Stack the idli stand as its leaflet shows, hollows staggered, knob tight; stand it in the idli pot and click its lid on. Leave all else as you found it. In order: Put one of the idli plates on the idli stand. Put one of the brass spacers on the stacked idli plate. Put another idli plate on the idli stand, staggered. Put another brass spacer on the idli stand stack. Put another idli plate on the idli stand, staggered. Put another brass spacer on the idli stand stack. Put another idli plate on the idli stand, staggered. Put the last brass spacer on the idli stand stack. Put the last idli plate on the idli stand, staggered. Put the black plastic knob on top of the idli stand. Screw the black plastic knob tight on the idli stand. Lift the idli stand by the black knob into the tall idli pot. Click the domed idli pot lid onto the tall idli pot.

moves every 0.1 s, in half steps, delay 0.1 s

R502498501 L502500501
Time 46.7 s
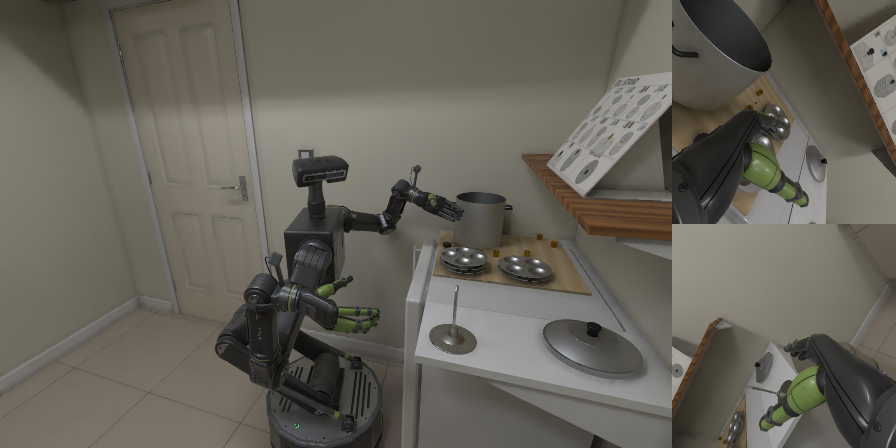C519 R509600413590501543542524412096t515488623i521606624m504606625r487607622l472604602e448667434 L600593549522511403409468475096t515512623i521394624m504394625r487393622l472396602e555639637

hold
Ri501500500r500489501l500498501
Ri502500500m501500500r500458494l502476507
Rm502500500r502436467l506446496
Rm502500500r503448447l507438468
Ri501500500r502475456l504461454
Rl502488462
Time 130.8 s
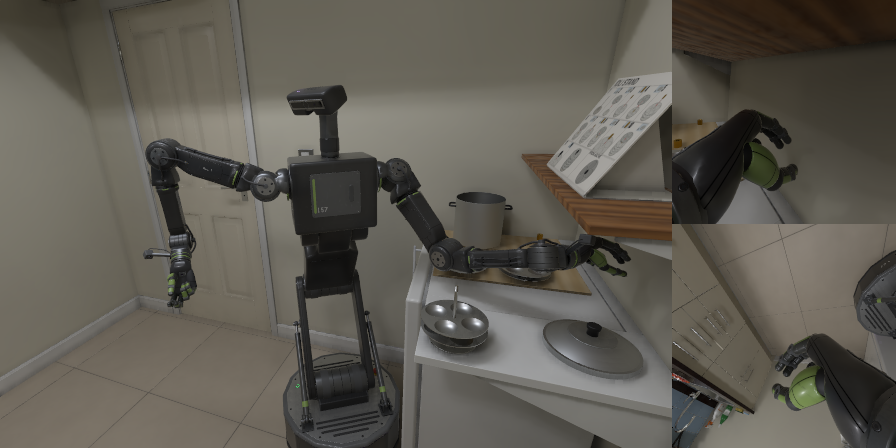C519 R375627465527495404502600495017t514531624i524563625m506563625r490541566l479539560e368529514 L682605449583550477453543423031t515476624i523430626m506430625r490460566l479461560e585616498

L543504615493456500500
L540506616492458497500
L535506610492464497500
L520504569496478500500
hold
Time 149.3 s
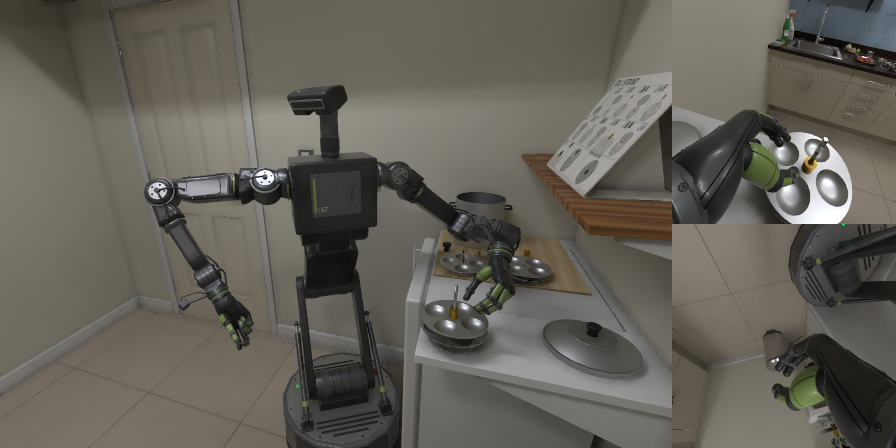C519 R426653445549521416527588538017t514531624i524563625m506563625r490541566l479539560e363559506 L583618433431571483478502597039t515480624i524426626m506427626r490459565l478461559e611608538

R518500497503496499500 L499496497500492500500
R518498495 L499494497500492500500
R518500495503498499500 L500496496500492500500
R518500497503496499500 L502496497500492500500
R518500497503496499500 L499496497498490499500
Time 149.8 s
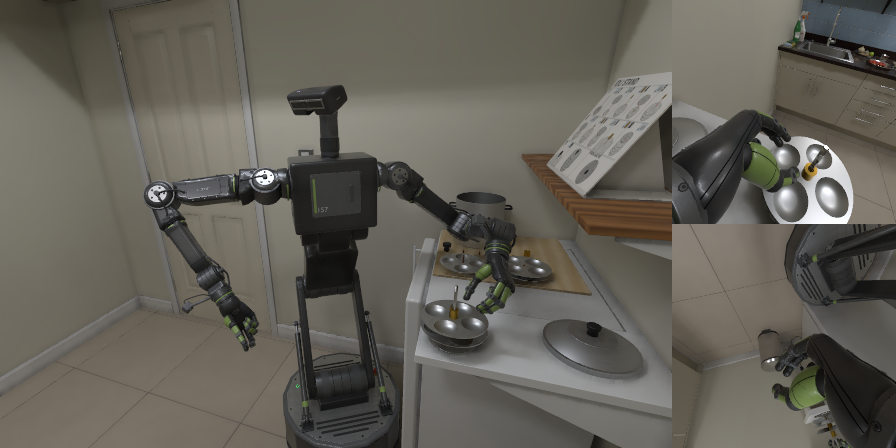C519 R431653444552523418527587541017t514531624i524563625m506563625r490541566l479539560e363561504 L583617432433571477469502595039t515480624i524426626m506427626r490459566l478461559e611609538

R519500496503498499500 L499494497498490499500
R522498495501498498500e503508488 L501494498500492500500e497502501
R524498496502496497500e503512488 L502496497500492500500e501508498
R527494496e504506486 L499500497502490501500e501512498
R537488490504492498500 L502488494500484500500
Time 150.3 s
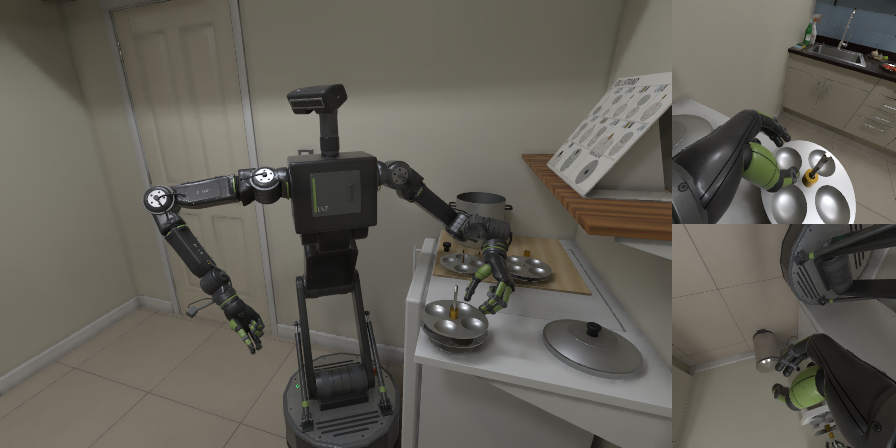C519 R436655443555524420527586544017t514531624i524563625m506563625r490541566l479539560e364564500 L583617431435571472462501592039t515480624i524426626m506427626r490459566l478461559e610609539

R551494487507488500500 L499490490500478500500
R557496484509486501500 L498488485498474499500
R556498483509488501500 L501490484501472498500
R552498488507488500500 L500488486501474498500
R547492490504488500500 L499488490500478500500
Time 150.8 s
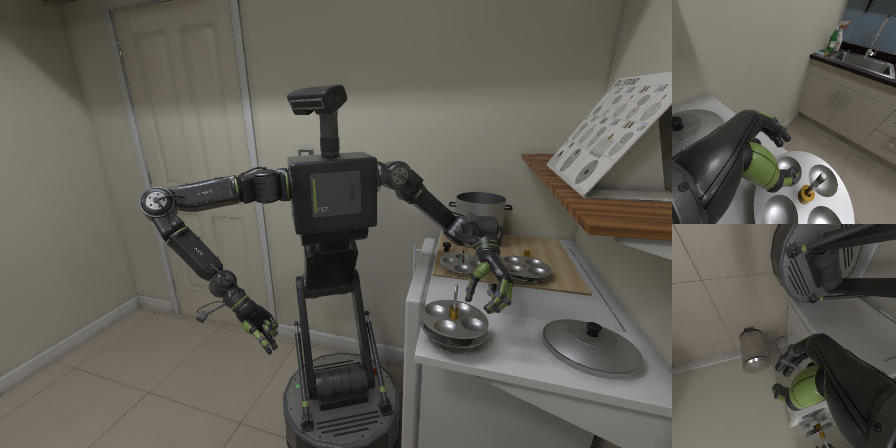C519 R448654439562528427523583551017t514531624i524563625m506563625r490541566l479539560e370563485 L584614427442571460443501582039t515480624i524426626m506427626r490459566l478461559e607613536

R543492492506490502500 L498490492500480500500
R543492492506490502500e527494458 L498490492500480500500e486512481
R544492490504488500500e527496465 L499490490498478499500
R549488493506486502500e533494459 L498492492501478498500
R564478489506482502500e546482442 L498484492501478498500
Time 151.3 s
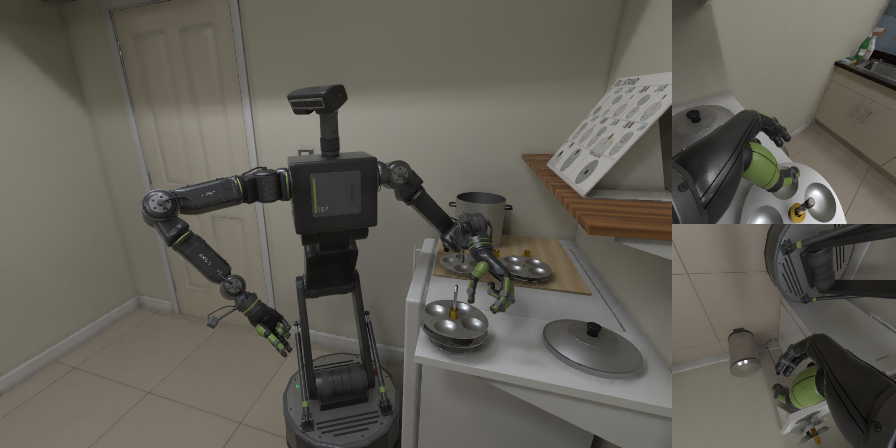C519 R458654437568532434517581556017t514531624i524563625m506563625r490541566l479539560e376562473 L584612423452571449428501569039t515480624i524426626m506427626r490459566l478461559e603617531

R571480488507480504500e556480434 L499488490500478500500
R577482487508478505500e566476430 L500490488500478500500e489504484
R573484489506478506500e559486440 L500490488500478500500e480510468
R568486493506478506500e546502458 L500490488500476500500
R581478495506472513500 L497484482500464500500
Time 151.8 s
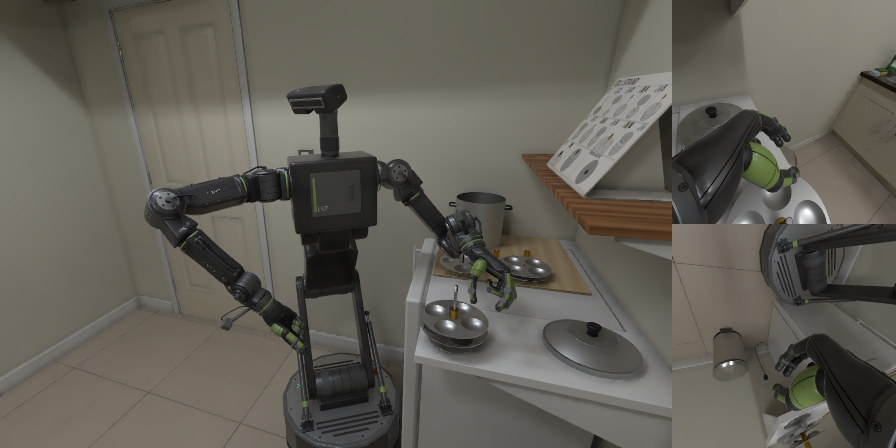C519 R471651435574537444508578561017t514531624i524563625m506563625r490541566l479539560e388558461 L584610420463572441416501554039t515480624i524426626m506427626r490459566l478461559e598619523

R601468493506462520500 L494476475501450498500
R610464491502456530500 L494476468501444498500
R605460495498456537500e597514448 L496476465500442500500
R589456497493458541500e607502459 L497476467500444500500
R568458501488462545500 L494476472500446500500e448470417
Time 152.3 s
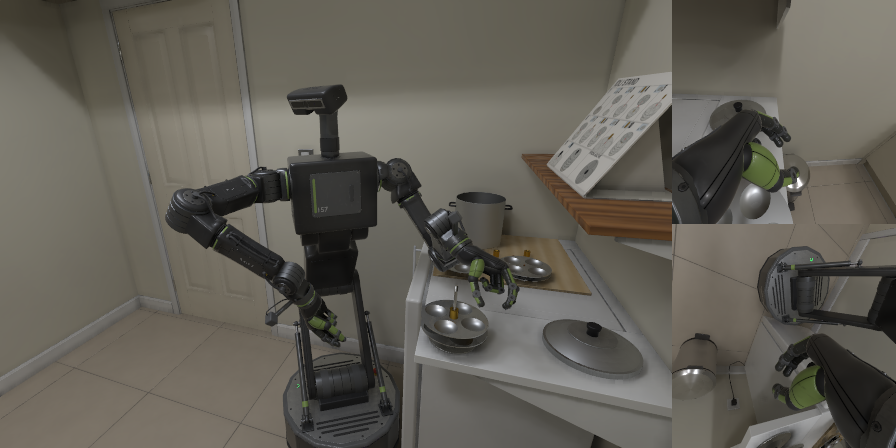C519 R500643434578557474466573560017t514531624i524563625m506563625r490541566l479539560e410557446 L585605411492572432401500511039t515480624i524426626m506427626r490459566l478461559e584620503

R554452504483464546500 L495480478500456500500
R543452503478470545500 L497482482500468500500
R528466504480478539500e591472499 L498494492501484498500
R516472501485486528500e558490501
R506484502491494514500e526502500 L499498502500500500500
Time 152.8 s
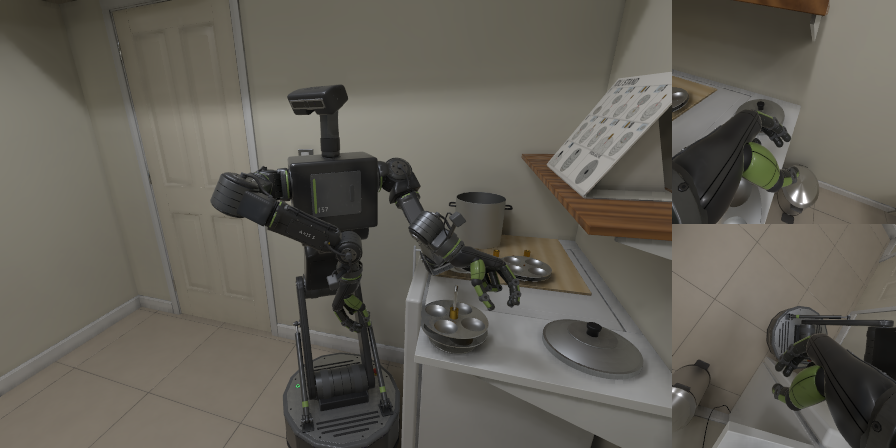C519 R513633435554582483425557533017t514531624i524563625m506563625r490541566l479539560e441545441 L585601405516573434403500476039t515480624i524426626m506427626r490459566l478461559e574614488

hold
hold
R497500501500500500500
hold
hold
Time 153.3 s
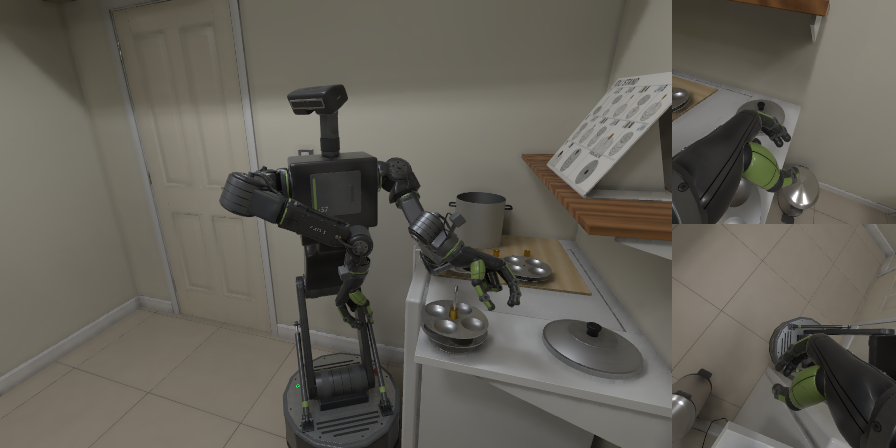C519 R513631435550585482420553529017t514531624i524563625m506563625r490541566l479539560e444545441 L585601405516573434403500476039t515480624i524426626m506427626r490459566l478461559e574613488

L498496503
R496498502 L497496505
hold
hold
hold
B499500503
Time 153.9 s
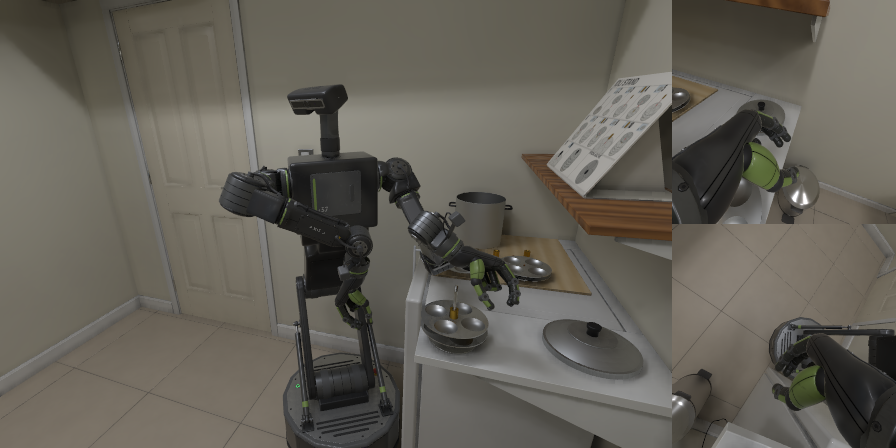C519 R513631435550585482420553529017t514531624i524563625m506563625r490541566l479539560e444545441 L584601406516573434403500476039t515480624i524426626m506427626r490459566l478461559e573614488

B498501510
B496502522
R501498503 B493502534
B491502544
B489503553
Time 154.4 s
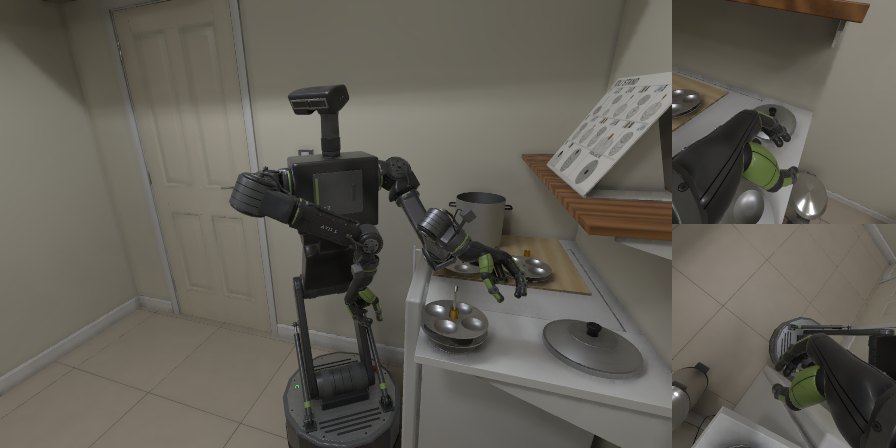C519 R521631439551585486418553523017t514531624i524563625m506563625r490541566l479539560e450545440 L595601415522573435405500468039t515480624i524426626m506427626r490459566l478461559e577614495

B487504562
B486504568
B485504573
B485505576
B484505578
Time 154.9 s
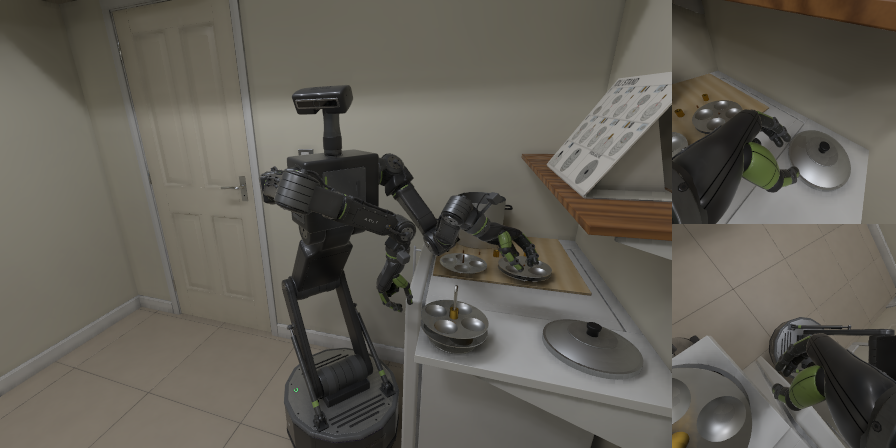C519 R546631457553585499415553502017t514531624i524563625m506563625r490541566l479539560e475545440 L623601453537573443416500446039t515480624i524426626m506427626r490459566l478461559e585614523

B484504577
B485504575
B486504571
B487504565
B488504558
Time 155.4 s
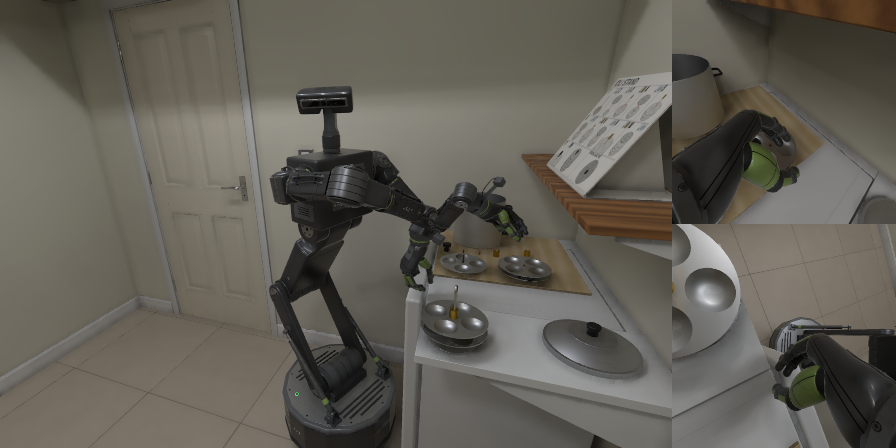C519 R567631483551585514418553478017t514531624i524563625m506563625r490541566l479539560e504545448 L642601501551573455434500424039t515480624i524426626m506427626r490459566l478461559e586614558

B490503549
B492502539
B494502528
B497501517
hold
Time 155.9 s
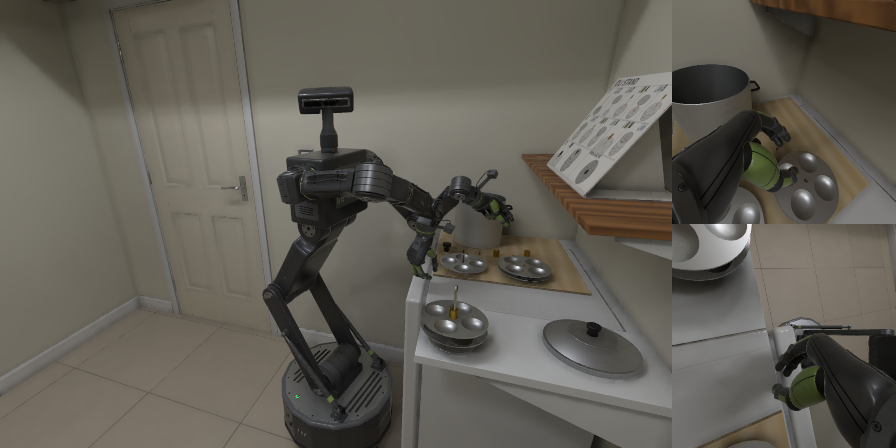C519 R575631500548585521422553466017t514531624i524563625m506563625r490541566l479539560e520545456 L646601529558573464447500415039t515480624i524426626m506427626r490459566l478461559e582614579

hold
hold
hold
hold
hold
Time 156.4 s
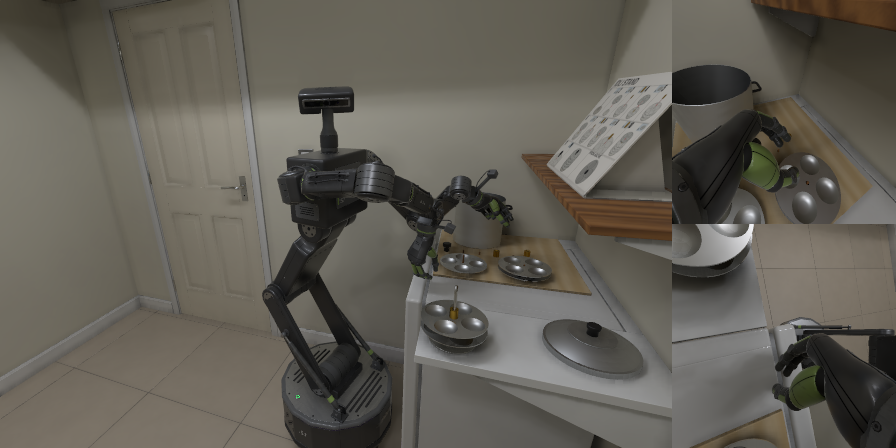C519 R575632500548585521422553466017t514531624i524563625m506563625r490541566l479539560e521545457 L647601529558573464447500415039t515480624i524426626m506427626r490459566l478461559e582614580

hold
hold
R515494495500506488500e494510491 L519488512
R533488490501514477500e487520483 L542478527
R553480484504524464500 L562470540
R570472483504528453500 L574466547500498500500
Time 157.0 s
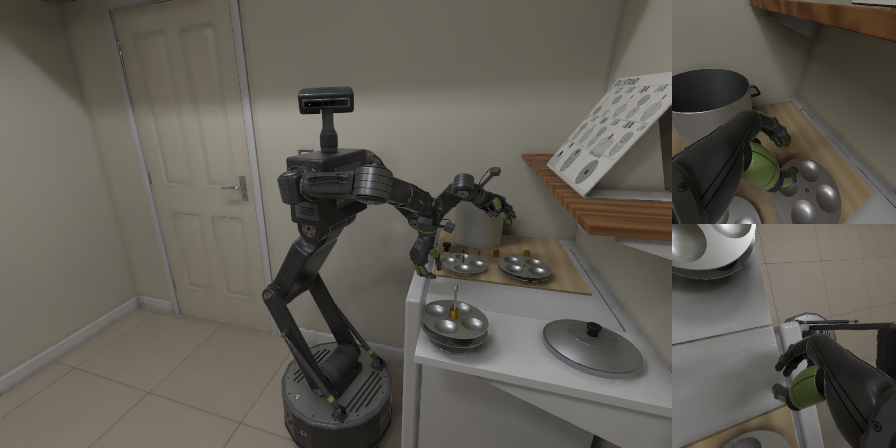C519 R579630499556580519426559469017t514531624i524563625m506563625r490541566l479539560e520547455 L651599532558573464447500415039t515480624i524426626m506427626r490459566l478461559e584612582

R578466486505530447500 L578466549
R577462490508528446500 L571466545
R574460495510526447500 L554472534
R571460500512524448500 L535480523e520476510
R567460510514520448500 L518488513501498498500
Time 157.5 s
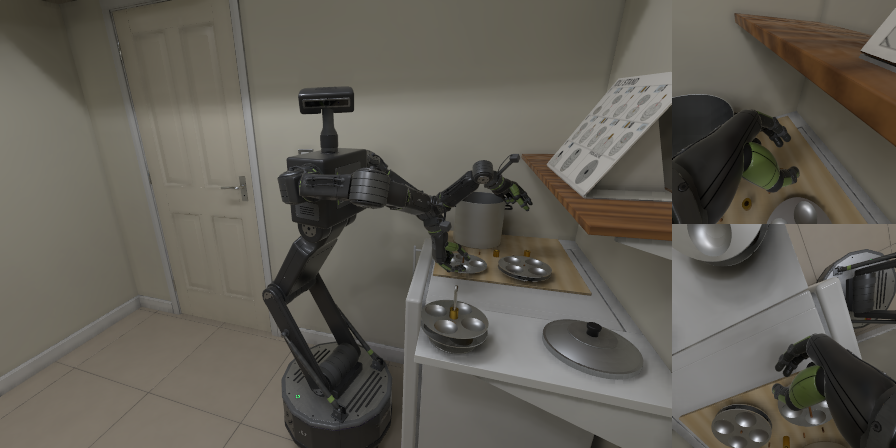C519 R601620495590544504456589490017t514531624i524563625m506563625r490541566l479539560e518549453 L671591544558573464448499415039t515480624i524426626m506427626r490459566l478461559e591604586

R564460515514516448500
R560464521513512449500
R556466528515506450500
R552470538517502451500
R549472546517498451500
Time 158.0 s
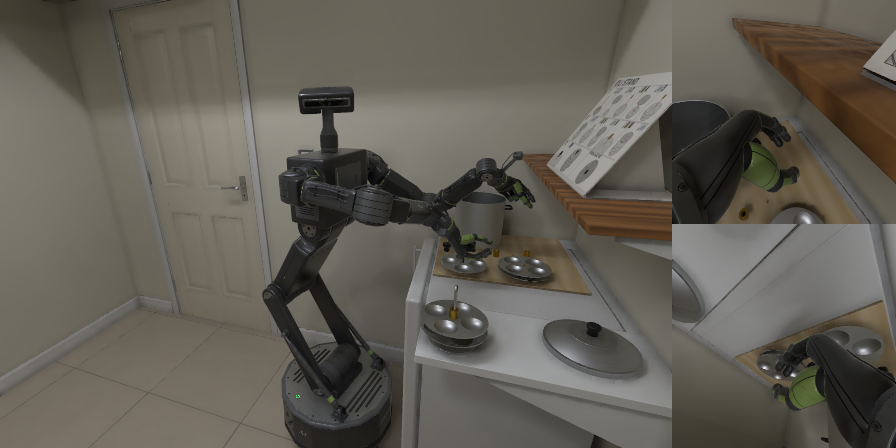C519 R620608499600499495502600507017t514531624i524563625m506563625r490541566l479539560e520562454 L673590545558573465448500414039t515480624i524426626m506427626r490459566l478461559e593602587

R542476553517492454500
R534482559518486457500
R526488564517480461500
R518492568515476465500
R508496569515472469500
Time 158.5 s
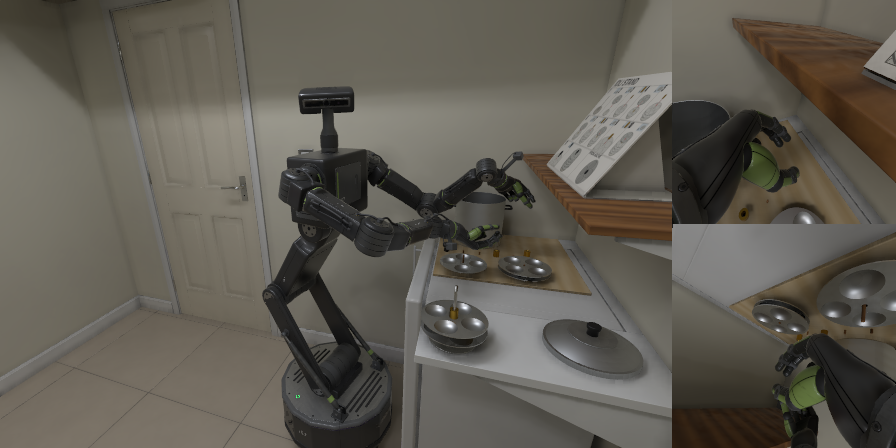C519 R631601514592460500538589526017t514531624i524563625m506563625r490541566l479539560e521585462 L673590545558573465449500414039t515480624i524426626m506427626r490459566l478461559e592602587

R499502568514468474500
R491506566511466479500
R486508562508466484500
R481508556508466488500
R477512552505466492500
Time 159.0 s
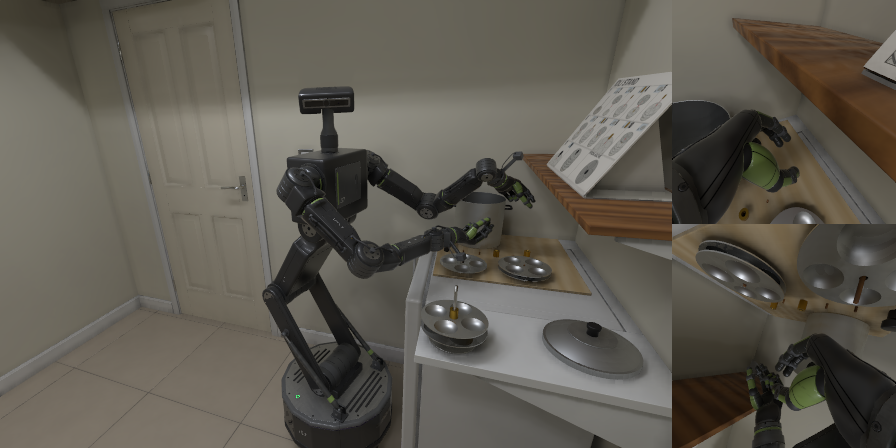C519 R631601533578441519545575548017t514531624i524563625m506563625r490541566l479539560e516608475 L673590545559573465449500414039t515480624i524426626m506427626r490459566l478461559e592602587

R466514554502458497500
R454516558500450500500
R442518553497444505500
R435520546492442512500
R430520532484446518500
